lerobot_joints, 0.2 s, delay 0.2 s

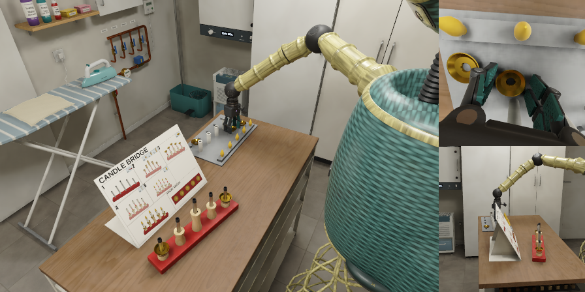R joints 103 48 36 76 -67 -50 29, 808 -524 28, 0 -1 -100, 22 98 -1, 62. Torso joints 804. Base. Camera 142 716 947, 42 -69 -60, -86 -51 -1
{"j1.pos": 103.0, "j2.pos": 47.6, "j3.pos": 35.6, "j4.pos": 76.3, "j5.pos": -66.7, "j6.pos": -50.4, "j7.pos": 28.8, "grip.pos": 55, "t1.pos": 804.0, "forward.pos": 0.0, "left.pos": 0.0, "turn_left.pos": 0.0}

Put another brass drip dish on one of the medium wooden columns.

{"j1.pos": 103.1, "j2.pos": 47.6, "j3.pos": 35.7, "j4.pos": 76.3, "j5.pos": -66.6, "j6.pos": -50.5, "j7.pos": 28.6, "grip.pos": 8, "t1.pos": 804.0, "forward.pos": 0.0, "left.pos": 0.0, "turn_left.pos": 0.0}
